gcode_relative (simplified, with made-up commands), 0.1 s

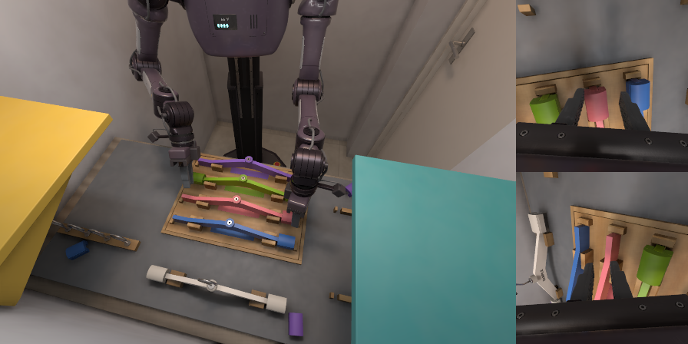R 465 -171 966, 58 0 -82, -81 6 -58, 22. L 576 162 945, 23 1 -97, 88 -42 21, 48. Base. Camera 836 41 1595, -54 1 -84, 2 100 -1

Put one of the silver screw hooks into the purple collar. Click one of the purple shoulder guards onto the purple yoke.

T2 G91 G1 X3.2 Y7.8 Z3.9 A2.4 B-5.0 C-5.3 S47.9
